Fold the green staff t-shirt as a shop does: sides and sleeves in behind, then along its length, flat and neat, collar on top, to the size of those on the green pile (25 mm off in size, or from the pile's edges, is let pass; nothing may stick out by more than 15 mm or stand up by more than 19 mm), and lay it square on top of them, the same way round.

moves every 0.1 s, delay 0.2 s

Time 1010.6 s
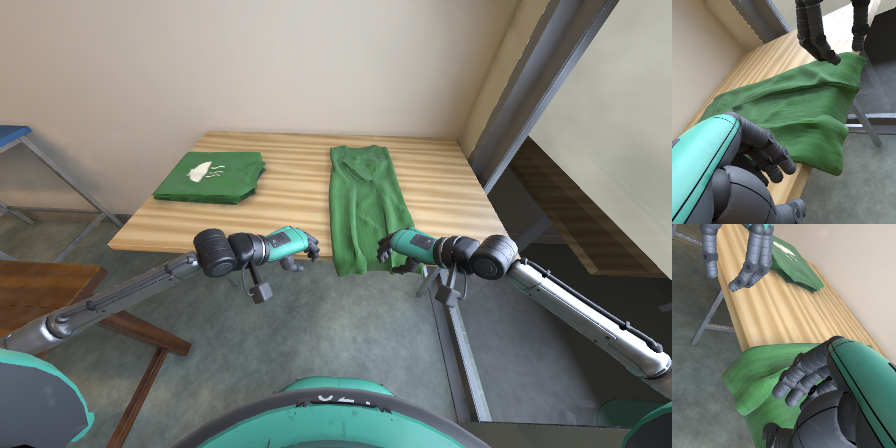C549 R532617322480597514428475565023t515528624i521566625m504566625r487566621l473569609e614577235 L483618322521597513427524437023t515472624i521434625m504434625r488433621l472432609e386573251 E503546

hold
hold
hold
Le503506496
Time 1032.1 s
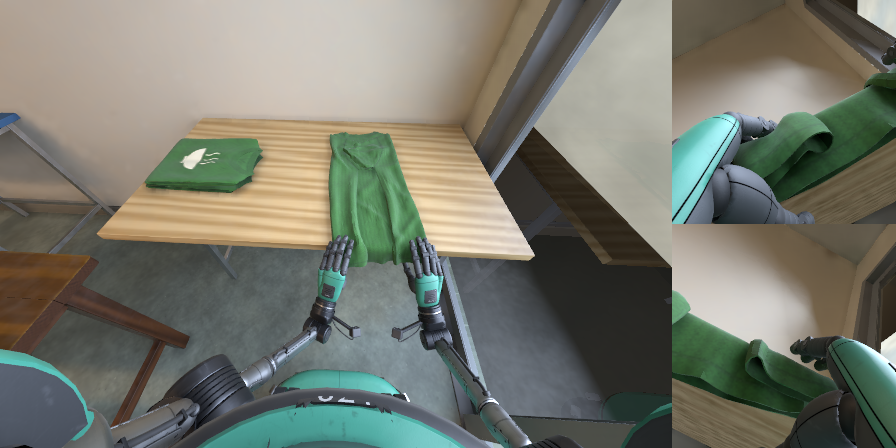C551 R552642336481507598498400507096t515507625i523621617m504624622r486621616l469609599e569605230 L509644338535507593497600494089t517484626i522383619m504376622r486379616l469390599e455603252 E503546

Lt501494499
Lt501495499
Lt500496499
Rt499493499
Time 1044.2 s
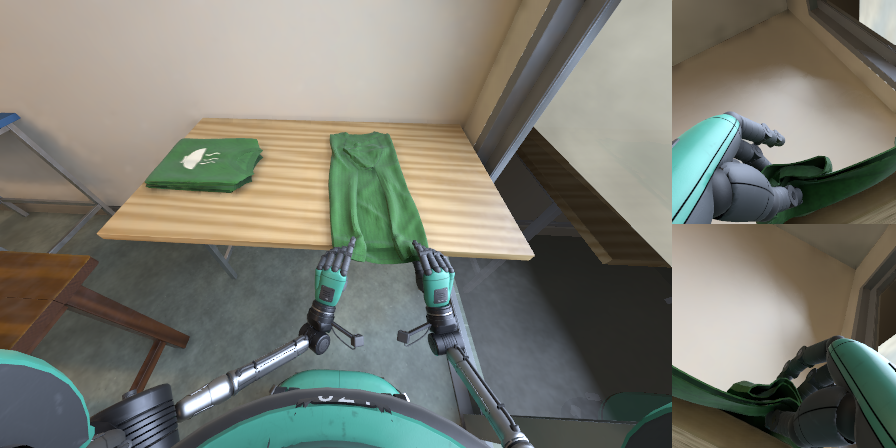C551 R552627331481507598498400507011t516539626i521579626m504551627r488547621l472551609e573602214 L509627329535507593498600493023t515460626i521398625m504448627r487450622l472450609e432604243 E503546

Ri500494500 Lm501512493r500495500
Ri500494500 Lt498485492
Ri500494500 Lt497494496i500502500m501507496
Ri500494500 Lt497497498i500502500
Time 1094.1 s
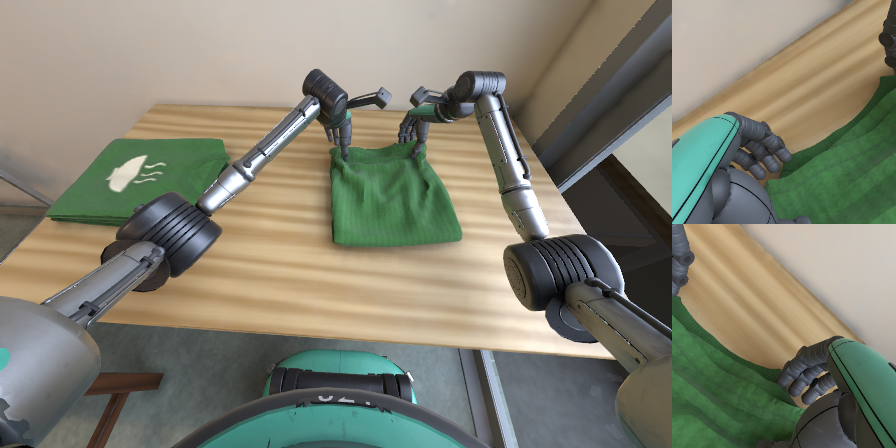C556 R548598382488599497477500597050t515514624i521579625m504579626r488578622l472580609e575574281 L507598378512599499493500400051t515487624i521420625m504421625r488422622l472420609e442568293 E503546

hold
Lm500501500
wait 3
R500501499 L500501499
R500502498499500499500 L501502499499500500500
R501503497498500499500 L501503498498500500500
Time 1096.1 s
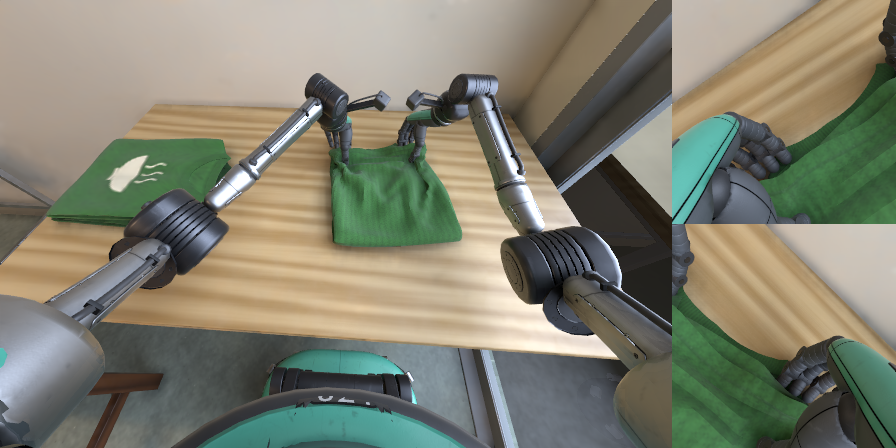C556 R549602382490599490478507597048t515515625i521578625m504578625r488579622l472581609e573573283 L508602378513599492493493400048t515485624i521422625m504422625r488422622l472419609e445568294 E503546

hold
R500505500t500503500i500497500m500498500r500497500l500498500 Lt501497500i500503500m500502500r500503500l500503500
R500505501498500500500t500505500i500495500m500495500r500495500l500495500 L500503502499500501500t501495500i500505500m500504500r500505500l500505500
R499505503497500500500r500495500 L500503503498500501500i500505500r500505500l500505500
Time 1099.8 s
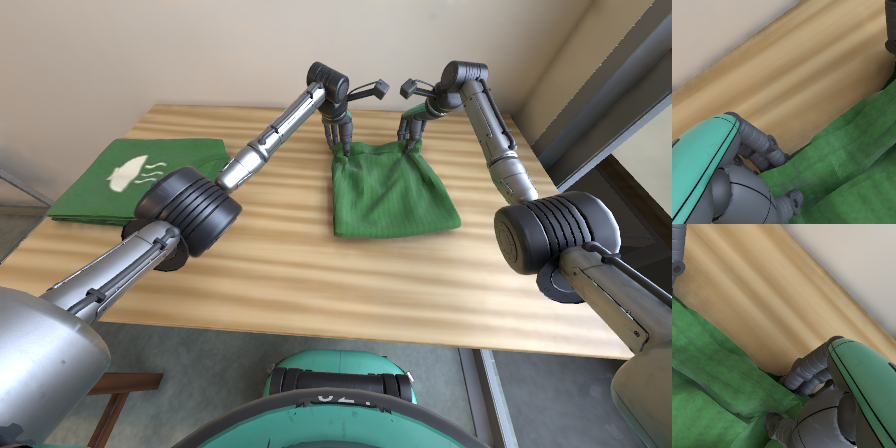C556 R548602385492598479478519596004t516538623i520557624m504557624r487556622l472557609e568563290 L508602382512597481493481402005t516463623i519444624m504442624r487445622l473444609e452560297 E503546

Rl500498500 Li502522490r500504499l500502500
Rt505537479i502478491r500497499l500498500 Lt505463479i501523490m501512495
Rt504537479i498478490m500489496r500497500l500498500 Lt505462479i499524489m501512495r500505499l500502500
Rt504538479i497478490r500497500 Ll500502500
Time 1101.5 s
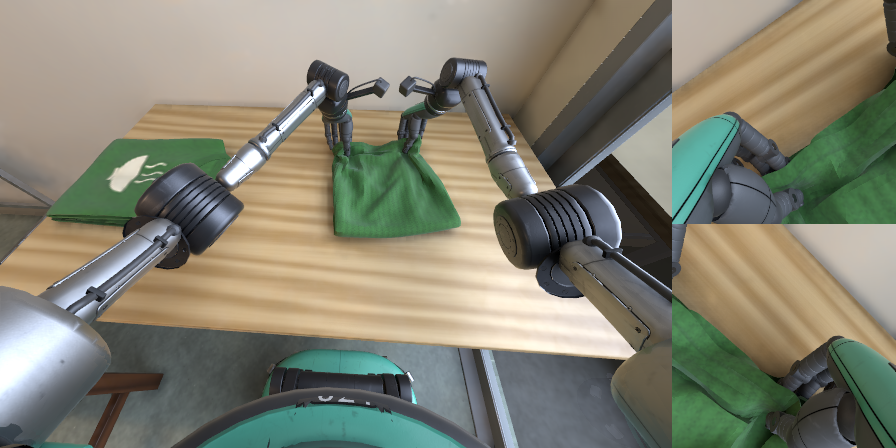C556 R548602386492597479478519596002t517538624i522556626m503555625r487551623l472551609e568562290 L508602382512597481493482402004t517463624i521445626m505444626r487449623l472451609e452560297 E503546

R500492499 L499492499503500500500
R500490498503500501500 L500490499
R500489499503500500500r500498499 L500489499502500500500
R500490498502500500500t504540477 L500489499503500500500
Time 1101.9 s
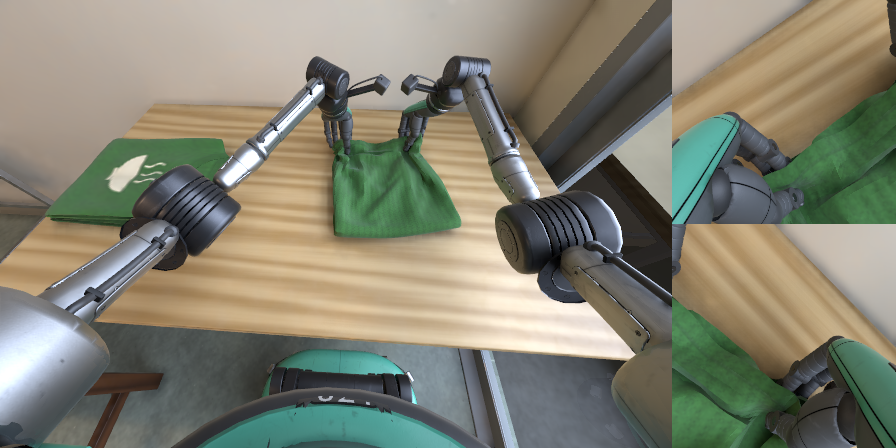C556 R548600385492598481478517596002t517538624i522556626m504555625r487551623l472551609e569564289 L508600381512598483493484401003t517463624i521445626m505445626r487452622l472451609e450561297 E503546

R500490499502500501500 L499490499503500500500
R500491499502500501500 L499491499502500500500
R500492499502500500500 L500492499502500500500
R500494499502500500500 L501493499
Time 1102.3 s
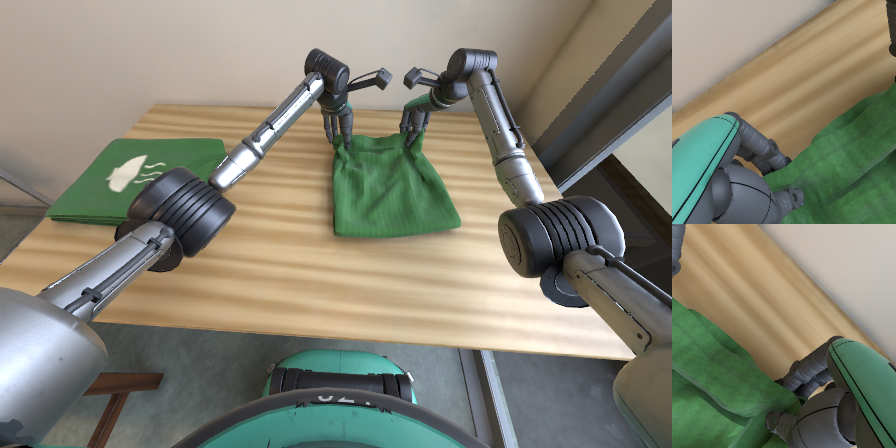C556 R548596385491598485478513597002t517538624i522556626m504555625r487550622l472551609e570565288 L508595381512598487493488401003t517463624i521445626m505445626r487452622l472451609e449561297 E503546

R500496499
L500498500
hold
hold
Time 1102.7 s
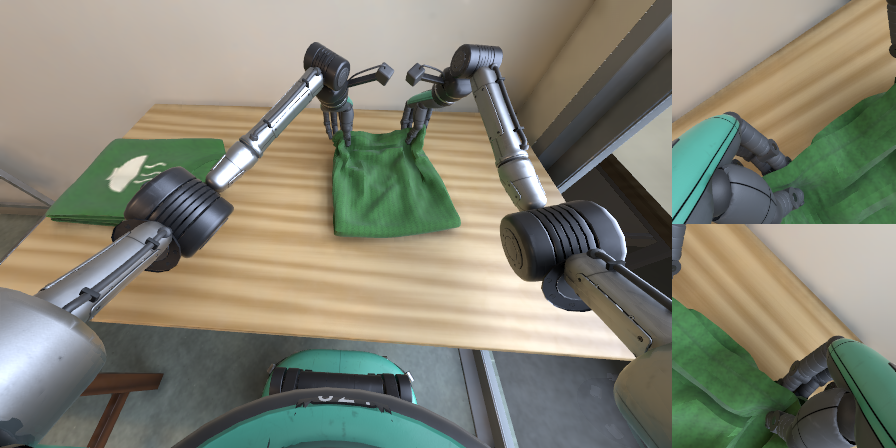C556 R548593384491599487478511597002t517538624i522556626m504555625r487550622l472551609e571566287 L508593381512599488493489401003t517463624i521445626m505445626r487452622l472451609e448561297 E503546

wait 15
R500496498 L500496498501500500500
R500492496502500501500 L500492496502500500500
R501489495503500501500 L500489494503499500500
R501488493503500501500 L500488493504499500500
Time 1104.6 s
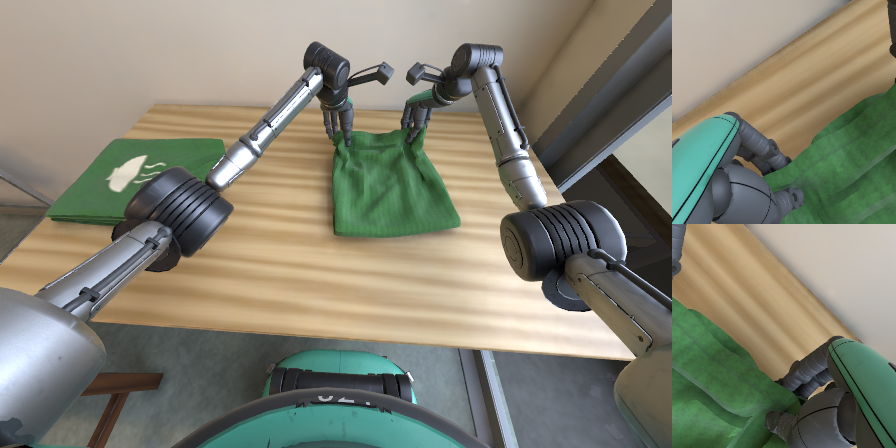C556 R548593384491599487478510597002t517538624i522556626m504555625r487550622l472551609e572566287 L508592380512599489493490401003t517463624i521445626m505445626r487452622l472451609e447562296 E503546

R500486492503500501500 L500486492504500500500
R500486490503500501500 L500486491503500499500
R501486489504500501500 L501485490503500499500e490501499
R501485488504500501500t504540477 L501485489504500500500
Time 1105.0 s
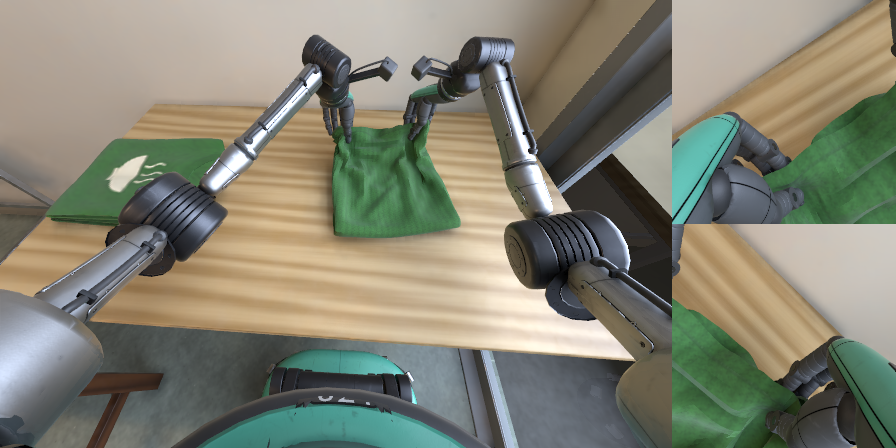C556 R548587382489599492478505597002t517539624i522556626m504555625r487550622l472551609e574569284 L508587378512599494493495400003t517463624i521445626m505445626r487452622l472451609e444564296 E503546

R501485487504500501500 L501485487504500500500
R501486486503500501500 L501486486504500500500
R501487486503500501500m501487494 L501487486504500500500
R502487485504500501500 L501488486504500500500
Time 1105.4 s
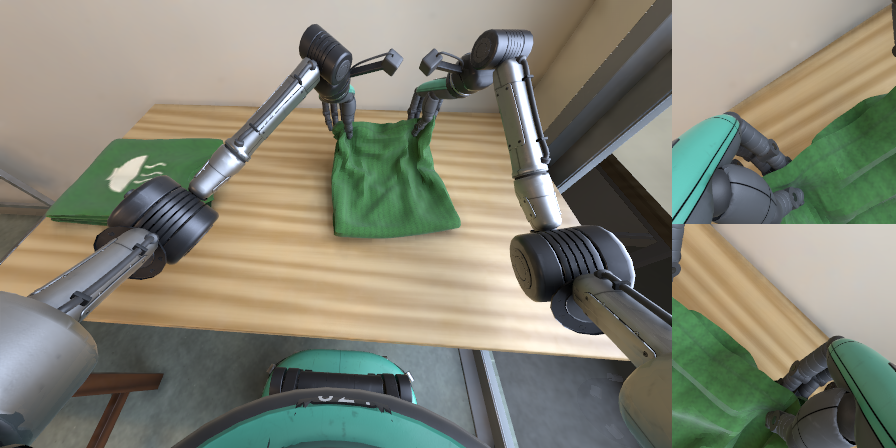C556 R548582377488599498478499598002t517539624i522556626m504556625r487550622l472551609e577573281 L508582373513599500494501400003t517463624i521445626m505445626r487452622l472451609e441565295 E503546

R502489485 L501489485503500500500
R501490485503499500500 L502489484503500500500
R501490486503499501500 L501491485503500500500
R501492486503500501500 L501493486503500500500
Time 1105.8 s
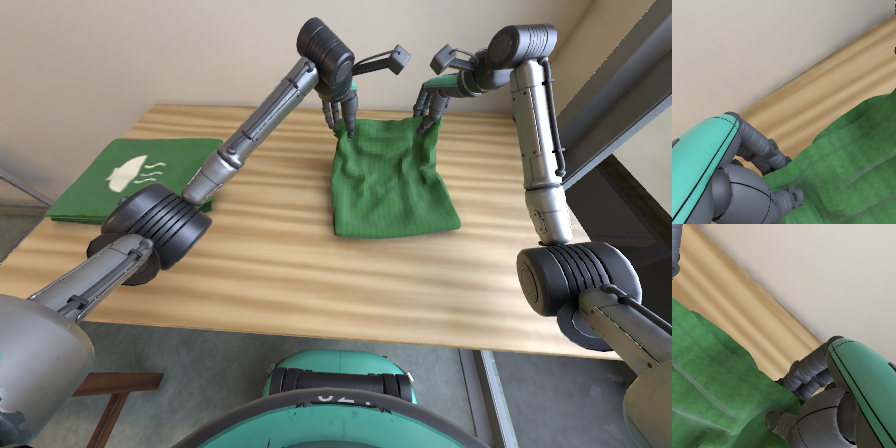C556 R549577371487599503478495597002t517539624i522556626m503555625r487550622l472551609e580576277 L509577368513599505494506400003t517463624i521444627m505445626r487452622l472451609e438567294 E503546

R501493488 L501494488
R501495490501500500500 L501495490501500500500
R501497494
L500499498
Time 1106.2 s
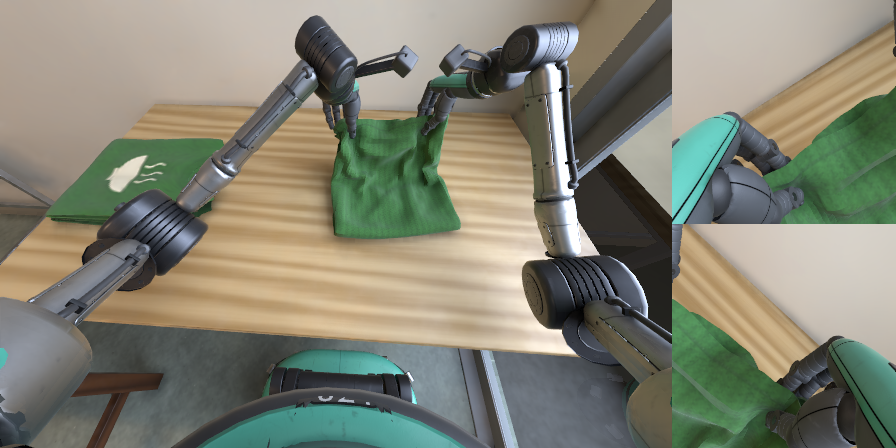C556 R549574366486599506478491597002t517539624i522556626m503555626r487550622l472551609e582578274 L509574362513599509494510401003t517463624i521444627m505445626r487452622l472451609e436568293 E503546

hold
hold
hold
hold
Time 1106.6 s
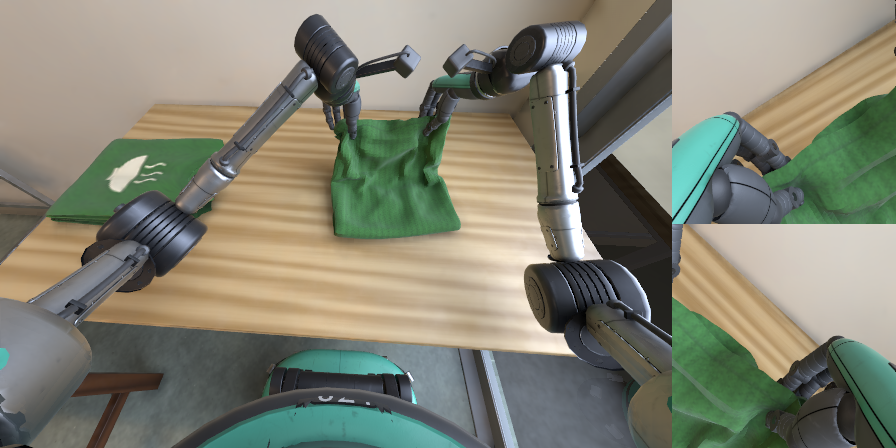C556 R549574365486599507477490597002t517539624i522556626m503555626r487550622l472551609e582579273 L509574362513599509494510401003t517463624i521444627m505445626r487452622l472451609e436568292 E503546

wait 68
R500496498501500500500 L500496498501500500500
R501493497 L499493497
R501490495501500500500 L499490495501500500500
R501489494501500501500 L499489494502500500500
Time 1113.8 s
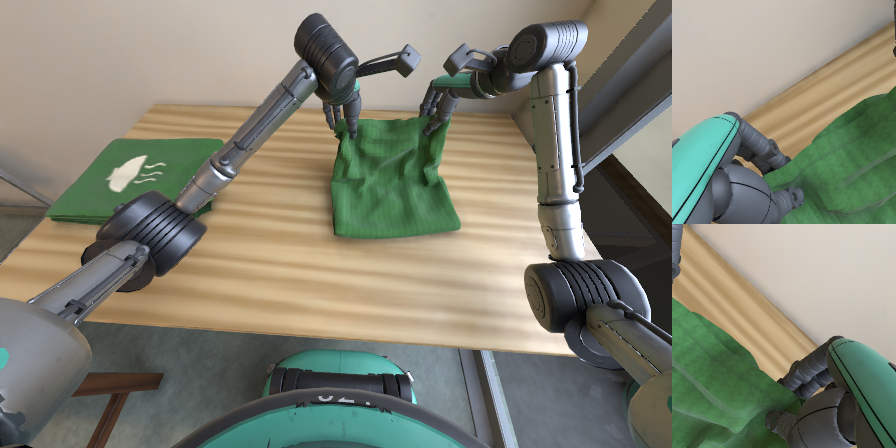C556 R549573364486599507477489597002t517539624i522556626m503556626r487550622l472551609e582579273 L509573361513599510494511401003t517463624i521444627m505445626r487452622l472451609e436568293 E503546

R501489494501500501500 L499488494
R501489494501500501500t504540477 L498489494501500500500
R501489495502500500500 L498489495501500500500
R501491496 L499491496
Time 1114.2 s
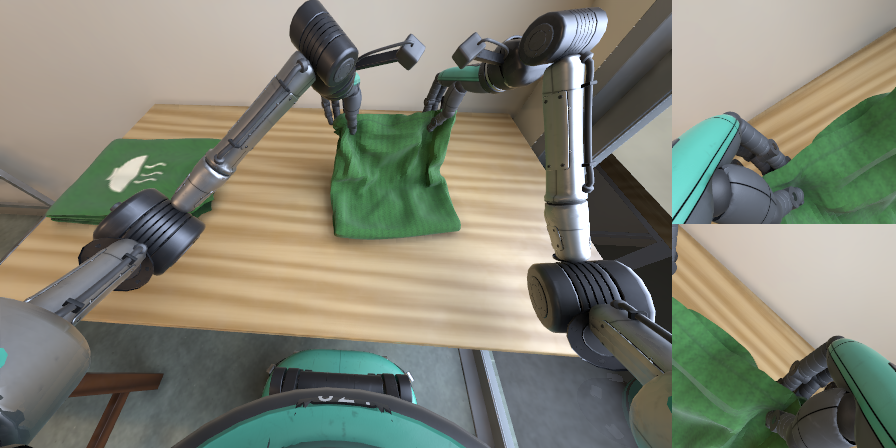C556 R550568362485598509477488597002t517539624i522557626m503556626r487550622l472551609e583578273 L509568359513598512493513401003t517463624i521444627m505445626r487452622l472451609e436567293 E503546

hold
R500498499 L500498499
hold
hold
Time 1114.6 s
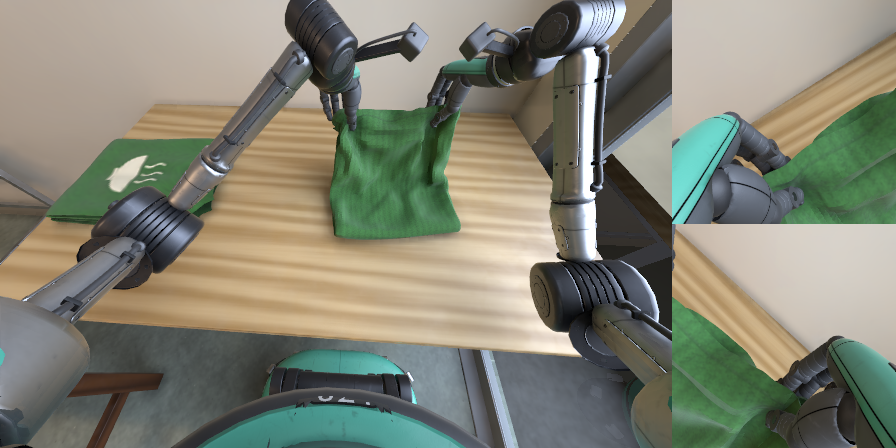C556 R550566361485598510477487597002t517539624i522557626m503556626r487550622l472551609e583578273 L508566358513598512493513401003t517462624i521444627m505445626r487452622l472451609e436567293 E503546

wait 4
R500496499e502496499 L500496499501500500500
R500490499e503489498 L500490499e502495496
R500482499501500500500e503481497 L500483499e505489493
R500478499e501476495 L500478498e507484491
R500474498e501472495 L500474498e507479491
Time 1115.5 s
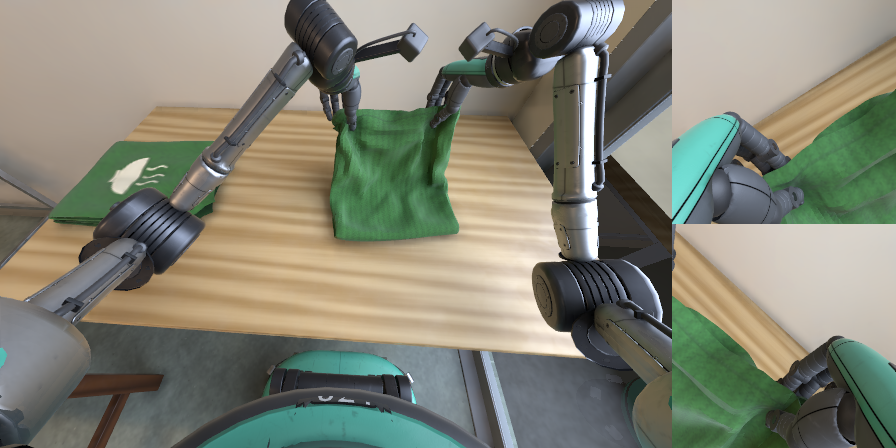C555 R550566362485598511477486596002t517539624i522557626m503556626r487550622l472551609e584577274 L509566359513598513493514401003t518462624i521444627m505445626r487452622l472451609e437568293 E503546

R500471499e500469497 L500471499501500500500e507477492
R500474500e500471496 L499475500e505477492
R500476500e500472496 L500476500e505477492
R500478500e500474495 L500478500e504477493
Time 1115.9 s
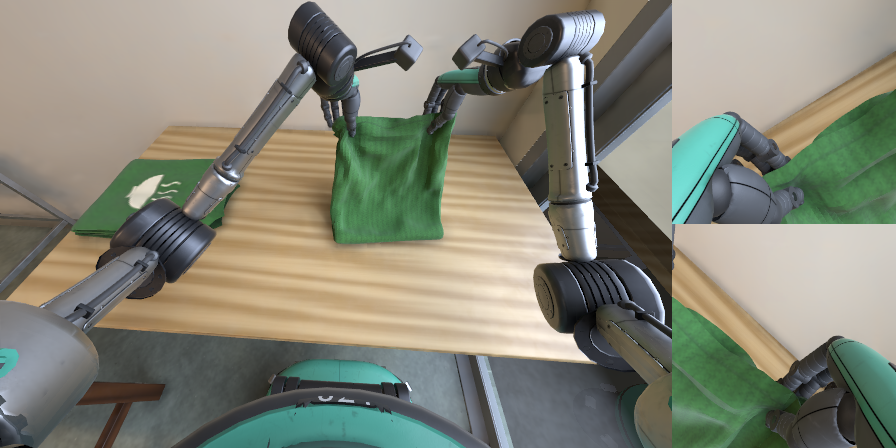C553 R550565367485598511477486596002t517539624i522557626m503556626r487550622l472551609e585576278 L509565363513598514493515401003t518462624i521444627m505445626r487452622l472451609e440569295 E503546

R501477500e499474496 L500478500e504477493
R500478499e499475496 L500478500e504478493
R500479499e499475495 L500479500e504478493
R500479500e500475495 L500479499e503478494
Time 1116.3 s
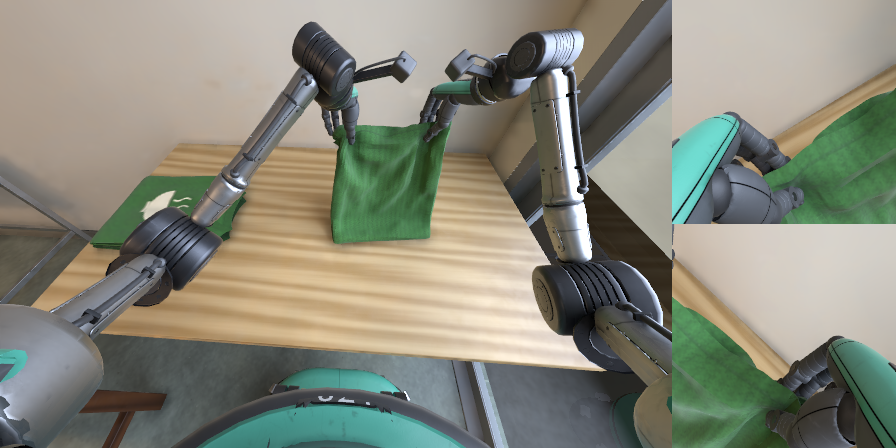C551 R551566371485598511477486596002t517539624i522557626m503556626r487550622l472551609e584575280 L509566368513598514493515401003t518462624i521444627m505445626r487452622l472451609e442570296 E503546

R500478500e499475497 L499478499e503477494
R500478500e499475497 L499479500e504478495
R500479500e499476497 L500479500e504478495
R500480500e500476497 L500480500500500500500e504478495
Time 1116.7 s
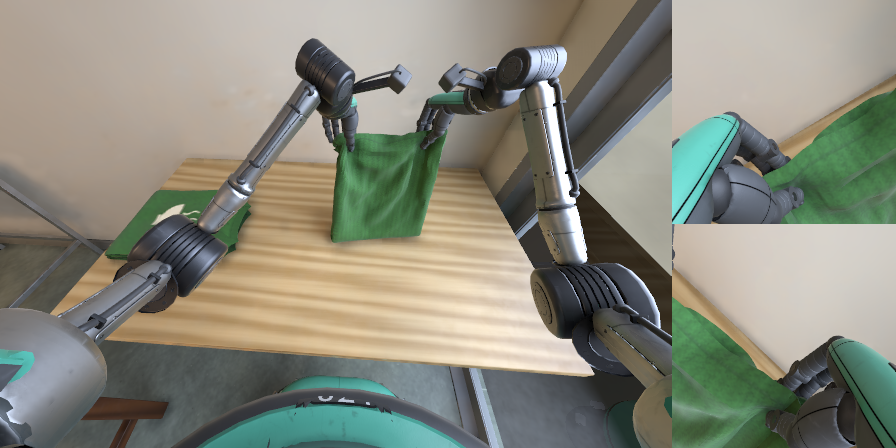C549 R551568374485598511477486596002t517539624i522557626m503556626r487550622l472551609e584575282 L509568371513598514493515401003t518462624i521444627m505445626r487452622l472451609e443571297 E503546

R500479500e500476497 L500479500e504478495
R500479500e499475497 L500479500e505478495
R500479500e499475497 L500478499499500500500e505478495
R500479500e499475497 L500480500e505479495
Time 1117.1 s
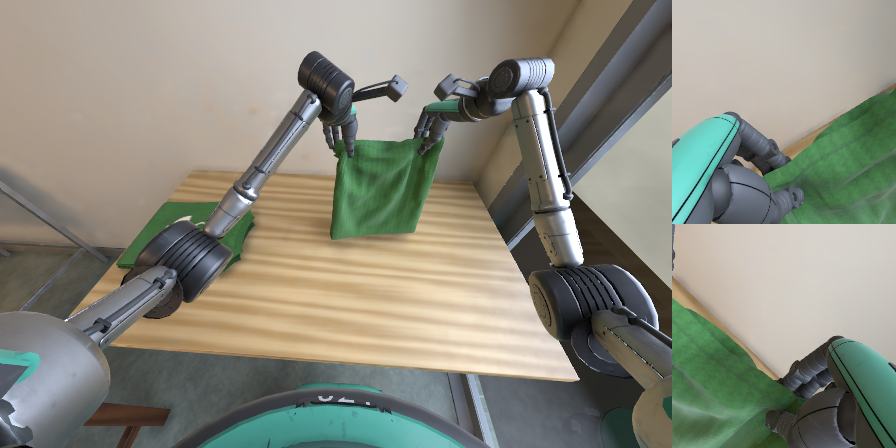C547 R551569377485598511478486596002t517539624i522557626m503556626r487550622l472551609e584575283 L509569373513598514493515401003t518462624i521444627m505445626r487452622l472451609e445572297 E503546

R500482500e500477497 L500483500e504481494
R500488500e500482496 L500488500e504487493
Re500490498 Le504494495
hold
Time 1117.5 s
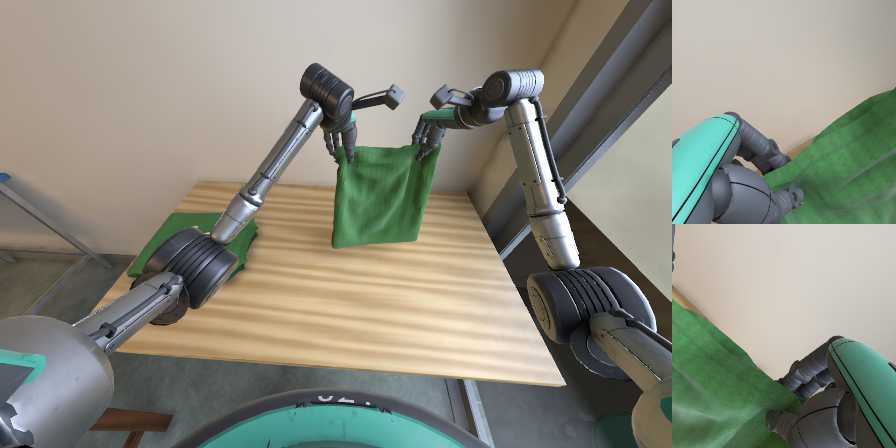C546 R551572379485598511477486596002t517539624i522557626m503556626r487550622l472551609e584576284 L509572375513598513493514401003t518462624i521444627m505445626r487452622l472451609e447574297 E503546

hold
hold
hold
R500497499
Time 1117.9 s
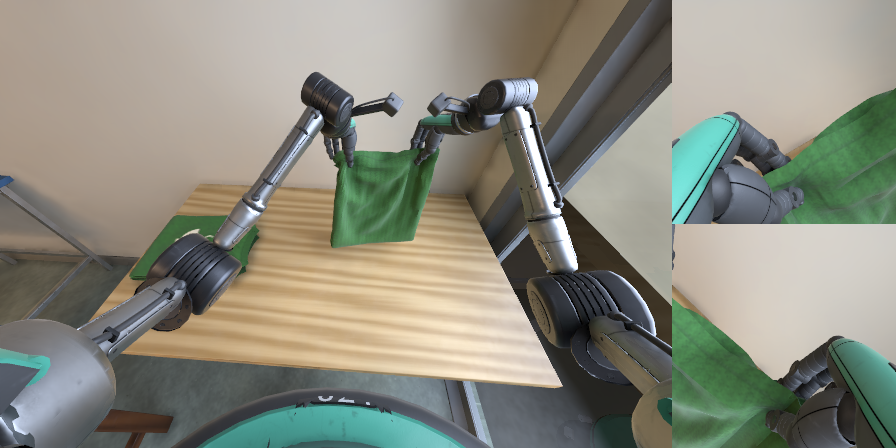C546 R551573379485598511478486596002t517539624i522557626m503556626r487550622l472551609e584576283 L509573375513598513493514401003t518462624i521444627m505445626r487452622l472451609e448575296 E503546

hold
hold
R500499500499500500500
R500499500
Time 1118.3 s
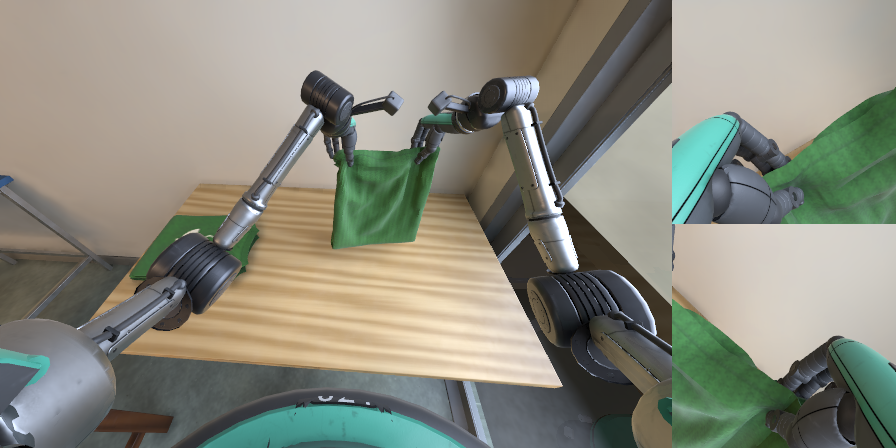C546 R551572379485598511478486596002t517539624i522557626m503556626r487550622l472551609e584576283 L509573375513598513493514401003t518462624i521444627m505445626r487452622l472451609e448575297 E503546

hold
hold
hold
hold
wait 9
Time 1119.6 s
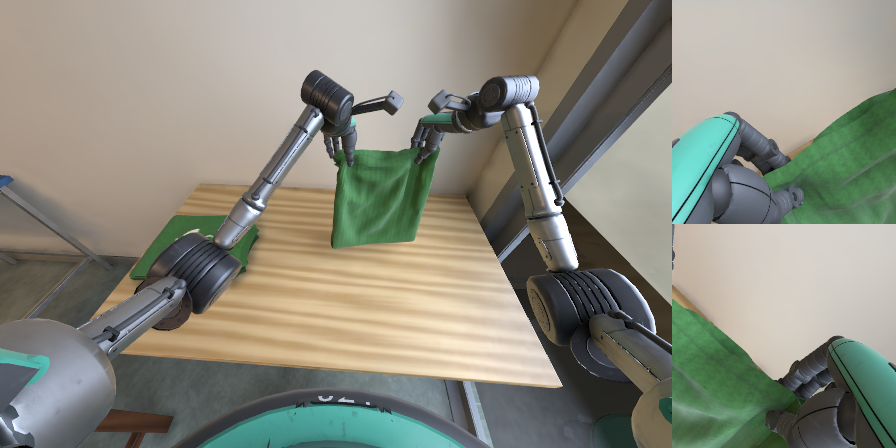C546 R551572379485598510478487597002t517539624i522557626m503556626r487550622l472551609e584576284 L509572375513598513493514401003t518462624i521444627m505445626r487452622l472451609e448575297 E503546

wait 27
R500498499 L500498500
Re501504503 Le502504502
Re501506504 Le503507504
R500500500e500508506 Le503509505
Re500507507 L500497500e503507506
Re500509507 Le503508507
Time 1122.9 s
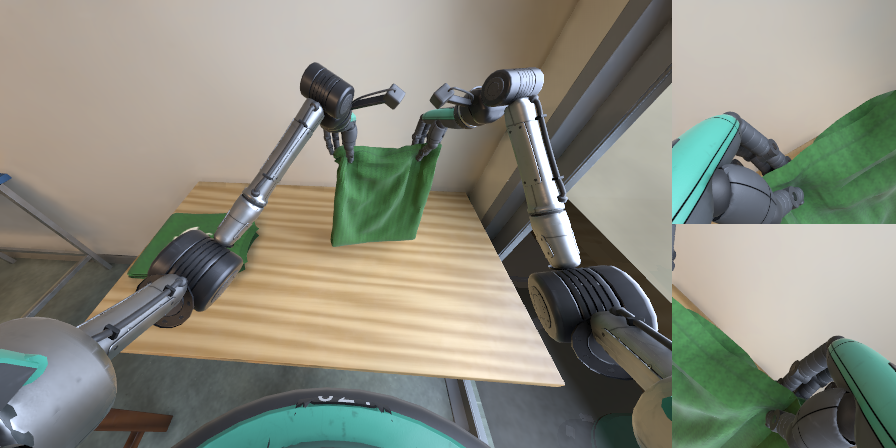C547 R551569378485598510478487597002t517539624i522557626m503556626r487550622l472551609e584574285 L509569375513598513493514401003t518462624i521444627m505445626r487452622l472451609e449573297 E503546

Re500510508 Le503509508
Re500511510 L500497499e504510509
R500497500e500511511 Le504510510
Re499512511 Le505511510
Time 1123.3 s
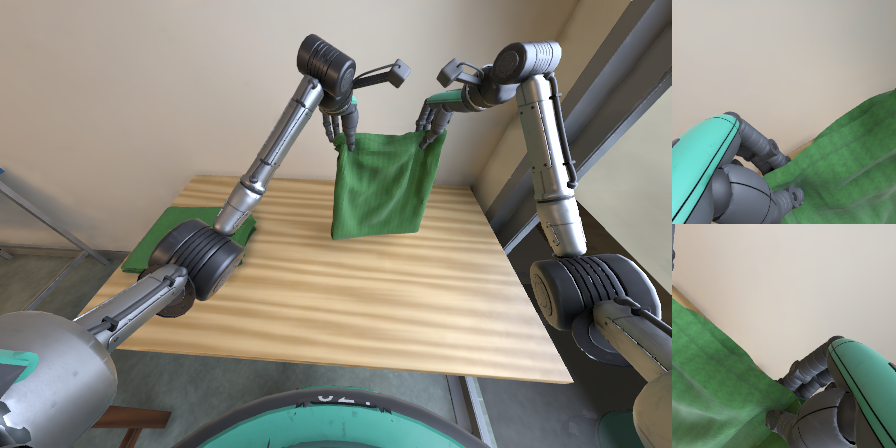C548 R551561377485598510478487597002t517539624i522557626m503556626r487550622l472551609e584571286 L509561373513598513493514401003t518462624i521444627m505445626r487452622l472451609e450570299 E503546

Re499511511 Le505510510
Re500511511 Le505510510
Re500511511 Le504510510
Re499511512 Le505510510
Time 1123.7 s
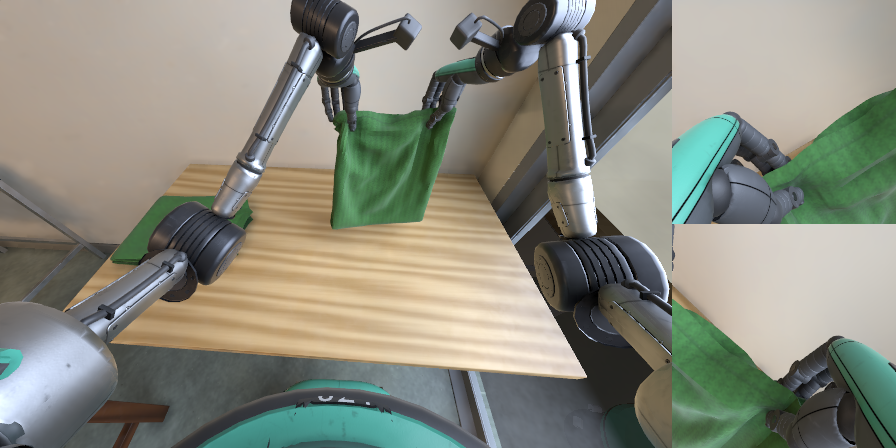C549 R551552374485598510478487597002t517539624i522557626m503556626r487550622l472551609e584566288 L509552371513598513493514401003t518462624i521444627m505445626r487452622l472451609e452565300 E503546

Re499511512 Le505510511
Re499511512 Le505510511
Re499510512 Le505509511
Re499510512 Le505509511
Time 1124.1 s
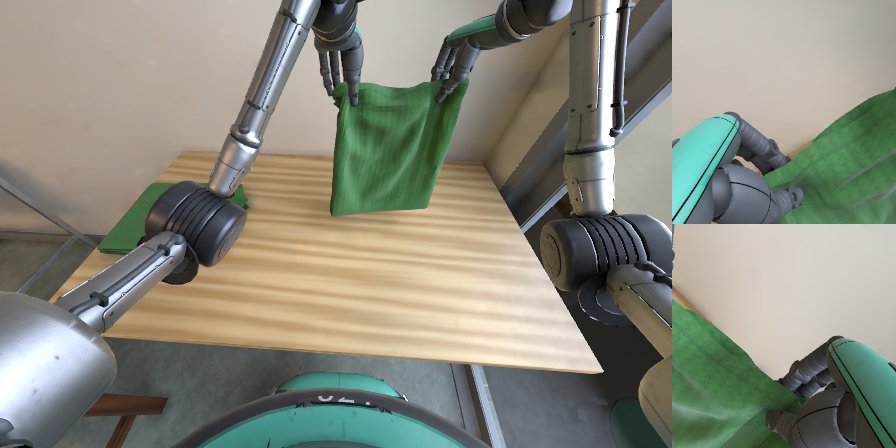C551 R551541371485598510478487597002t517539624i522557626m503556626r487550622l472551609e583560290 L509541367513598513493514401003t518462624i521444627m505445626r487452622l472451609e454559301 E503546

R500499500e499510512 Le505509510
R500500500e499509510 Le504508509
Re499507508 L500499500e503506507
Re500505506 Le503505506
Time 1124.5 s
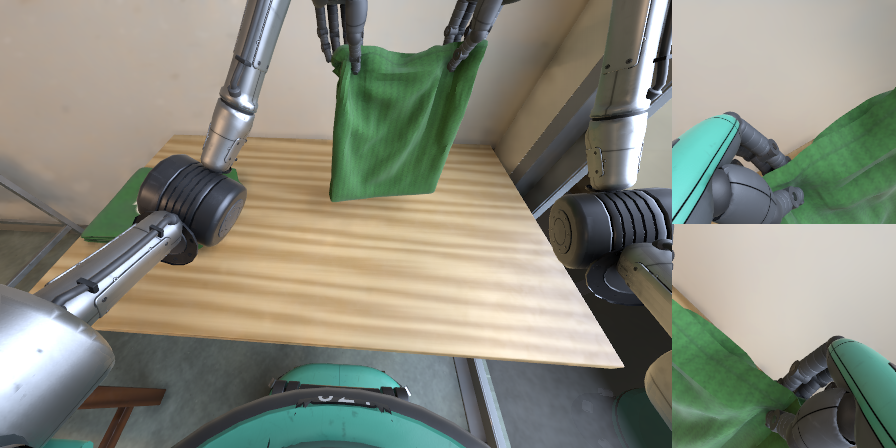C553 R550532367485598510477487597002t517539624i522557626m503556626r487550622l472551609e583554291 L509532364513598513493514401003t518462624i521444627m505445626r487452622l472451609e455552302 E503546

R500500499
Re500504503 L500501499e501503503
Le500503502
hold
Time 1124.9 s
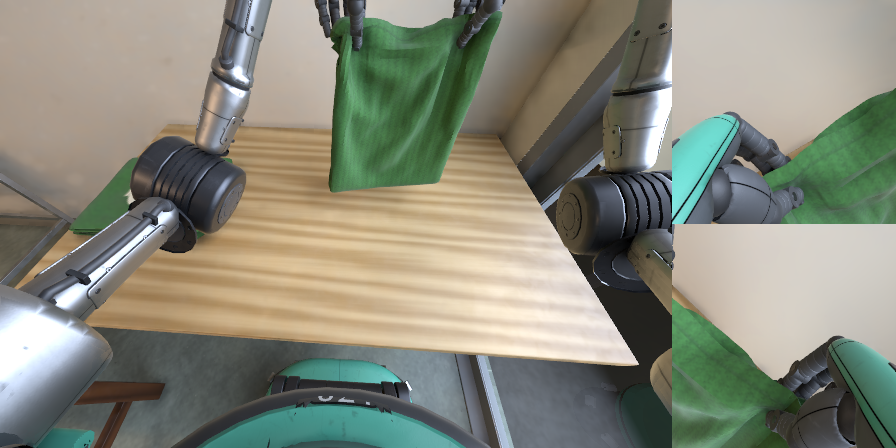C554 R550527365485598510477487596002t517539624i522557626m503556626r487550622l472551609e582551291 L509527362513598513493514401003t518462624i521444627m505445626r487452622l472451609e456549302 E503546

hold
L500500500
hold
hold
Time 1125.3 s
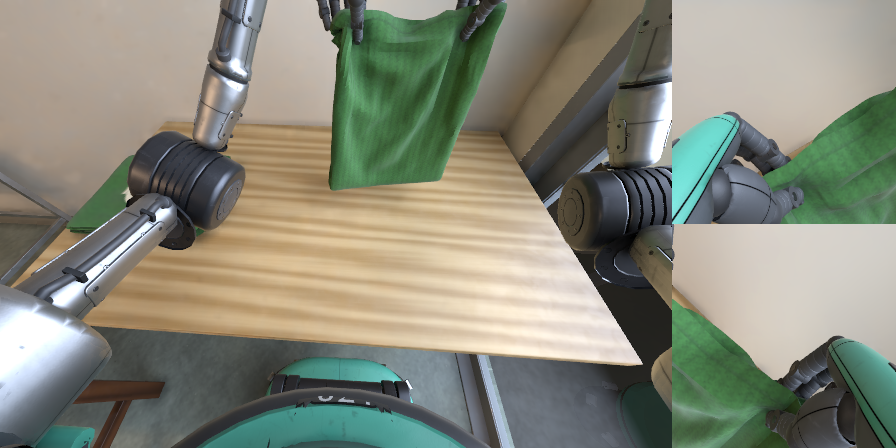C554 R550526365485598510477487597002t517539624i522557626m503556626r487550622l472551609e582550292 L509526362513598513493514401003t518462624i521444627m505445626r487452622l472451609e456549302 E503546

hold
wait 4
R499500501501500500500 L499500500
R498500502501499500500 L498500500500499499500e494499501
R497500503501498500500 L497500499500497499500e491497502
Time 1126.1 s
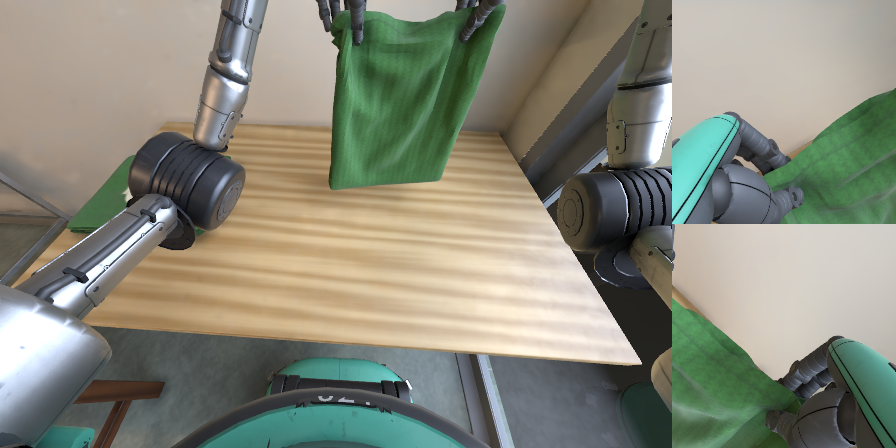C554 R550526365485598510477486596002t517539624i522557626m503556626r487550622l472551609e582551292 L509526362513598513493514401003t518462624i521444627m505445626r487452622l472451609e456549302 E503546

R496499503502497500500 L496499499501497500500e491497502
R495499504502497500500 L495499499501497500500e492497502
R494500505502497501500 L495499499501496500500e491497502
R494500506503497501500 L494499499501495500500e491497502
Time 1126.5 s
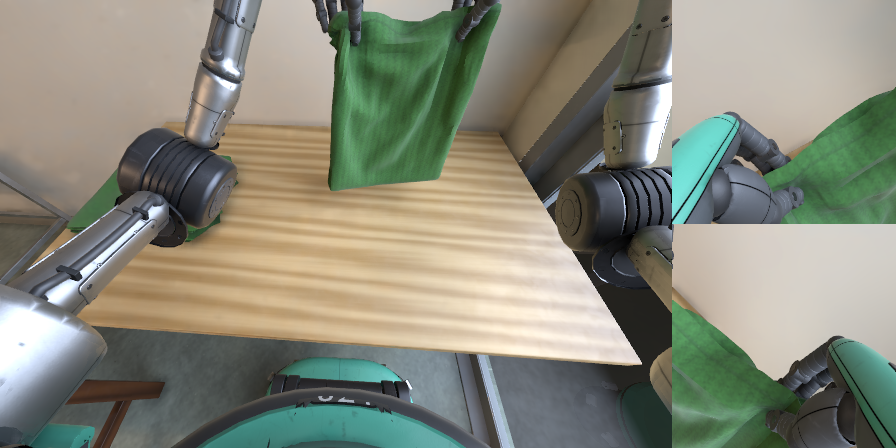C554 R549526367485598512474484595002t517539624i522557626m503556626r487550622l472551609e582551292 L507526362513598514497515401003t517462624i521444627m505445626r487452622l472451609e453548302 E503546

R493500506503496500500 L494499499501495500500e492497501
R493499506503495500500 L494499500501495500500e492496501
R492499507503495501500 L494499499501494500500e492496501
R492499508504495501500 L493500499501494500500e491497501
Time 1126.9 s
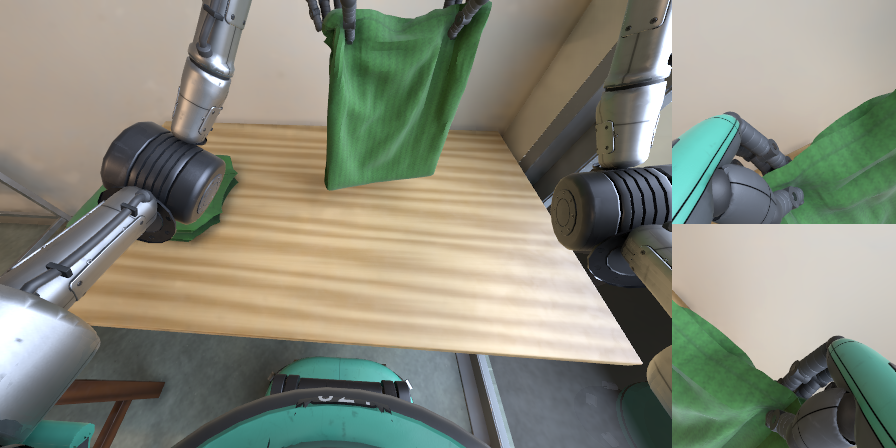C554 R546526369484598515469481593002t517539624i522557626m503556626r487550622l472551609e580551292 L505526362512598516504516401003t517462624i521444627m505445626r487452622l472451609e449546303 E503546

R491499508504495501500 L493499499502494501500e491496501
R490499509504495501500 L493499499502493501500e492495501
R490500509504495501500 L492499499501493500500e492495501
R490499509505494501500 L493499499501493500500e492495501
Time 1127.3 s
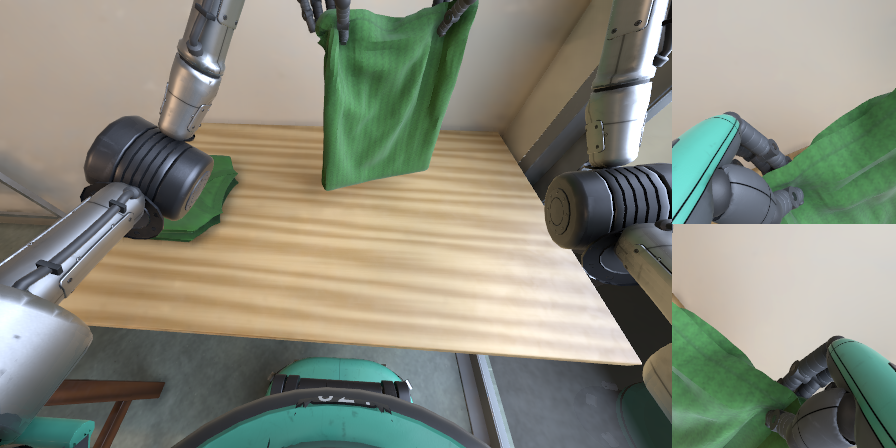C554 R542526373481596519463475589002t517539624i522557626m503556626r487550622l472551609e578551293 L502526361510598520513518403003t517462624i521444627m505444626r487452622l472451609e446545303 E503546

R489499509505494501500 L492499500502492500500e493494501
R488499510505494501500 L492499499502492501500e493494501
R488499510504493501500 L492499499502492501500e493493501
R488499510504493502500 L493499499501492501500e492492501
